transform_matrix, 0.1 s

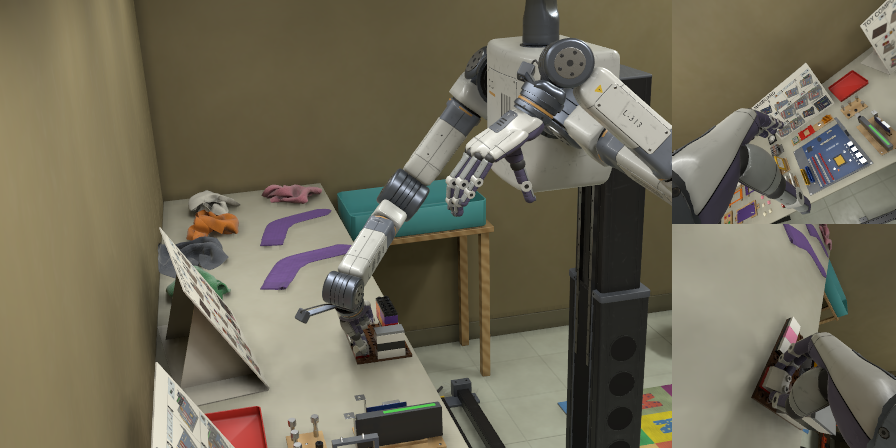R 428 -102 30, -31 0 -95, -2 -100 0, 26, tips 14 25 124, 24 66 126, 5 67 125, -10 43 56, -22 41 51. L 309 451 537, 0 0 -100, -100 0 0, 96, tips 15 12 123, 21 -106 124, 4 -106 125, -13 -107 122, -28 -104 102. Base. Camera 715 1605 948, -14 -93 -34, -98 17 -7
right matrix: 0.952 -0.020 -0.306 0.428 -0.020 -1.000 0.003 -0.102 -0.306 0.003 -0.952 0.030; gripper: 0.026; thumb: 0.014 0.025 0.124; index: 0.024 0.066 0.126; middle: 0.005 0.067 0.125; ring: -0.010 0.043 0.056; little: -0.022 0.041 0.051
left matrix: 0.000 -1.000 0.002 0.309 -1.000 0.000 0.000 0.451 0.000 -0.002 -1.000 0.537; gripper: 0.096; thumb: 0.015 0.012 0.123; index: 0.021 -0.106 0.124; middle: 0.004 -0.106 0.125; ring: -0.013 -0.107 0.122; little: -0.028 -0.104 0.102
base: 0.000 0.000 0.000

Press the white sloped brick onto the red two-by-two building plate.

right matrix: 0.951 -0.017 -0.309 0.428 -0.017 -1.000 0.004 -0.102 -0.309 0.002 -0.951 0.029; gripper: 0.013; thumb: 0.014 0.026 0.124; index: 0.024 0.065 0.126; middle: 0.005 0.066 0.125; little: -0.021 0.041 0.051
left matrix: 0.000 -1.000 0.000 0.311 -1.000 0.000 0.000 0.451 0.000 0.000 -1.000 0.537
